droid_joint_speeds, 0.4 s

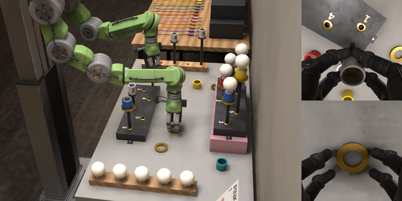R joints -11 9 33 46 147 105 68, 539 -105 31, 0 0 -100, 0 100 0, 56, tips 18 -36 146, 18 36 146, -18 36 146, -18 -35 146. L joints -8 -36 66 80 55 -141 2, 396 157 159, 0 1 -100, -50 87 0, 0, tips 20 7 144, 18 -8 144, -18 -11 145, -18 13 146. Torso joints 798. Base. Camera 737 -1520 1121, -17 81 -56, 98 18 -4

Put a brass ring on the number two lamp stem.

[0.00, 0.02, -0.01, -0.02, 0.01, -0.01, 0.00, 0.56, 0.000, 0.000, 0.000, 0.000, 0.000, 0.000, 0.000, 0.000, 0.000, 0.000, 0.000, 0.000, -0.05, -0.34, -0.10, 0.35, -0.12, 0.17, -0.08, 1.00, 0.000, 0.000, 0.000, 0.000, 0.000, 0.000, 0.000, 0.000, 0.000, 0.000, 0.000, 0.000, 0.000, 0.000, 0.000, 0.000]
